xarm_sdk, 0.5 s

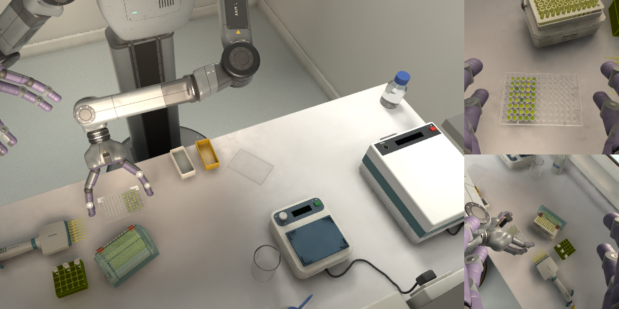R 420 -388 386, 60 50 -63, 77 -58 27, 151, tips 22 -87 176, 22 87 176, -22 87 176, -22 -87 176. L 492 -255 55, 69 0 -72, 0 -100 0, 148, tips 22 84 176, 22 -84 176, -22 -84 176, -22 84 176. Camera 1127 -255 1123, -50 28 -82, 41 91 6
right.set_servo_cartesian([419.8, -387.6, 385.8, 156.7, -46.9, 70.4])
right.set_gripper_position(850)
right.move_thumb(22.1, -87.4, 176.0)
right.move_index(22.1, 87.2, 176.1)
right.move_middle(-22.1, 87.2, 176.1)
right.move_ring(-22.1, -87.2, 176.1)
left.set_servo_cartesian([492.2, -254.8, 54.6, -179.9, -44.0, 0.1])
left.set_gripper_position(834)
left.move_thumb(22.1, 83.8, 176.0)
left.move_index(22.1, -83.8, 176.0)
left.move_middle(-22.1, -84.2, 176.3)
left.move_ring(-22.1, 83.6, 175.7)

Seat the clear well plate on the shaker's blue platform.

right.set_servo_cartesian([419.7, -387.7, 385.7, 156.6, -46.9, 70.4])
left.set_servo_cartesian([491.8, -255.0, 51.1, -179.9, -43.9, 0.1])
left.set_gripper_position(813)
left.move_thumb(22.1, 81.8, 176.1)
left.move_index(22.1, -81.8, 176.0)
left.move_middle(-22.1, -82.2, 176.3)
left.move_ring(-22.1, 81.6, 175.7)
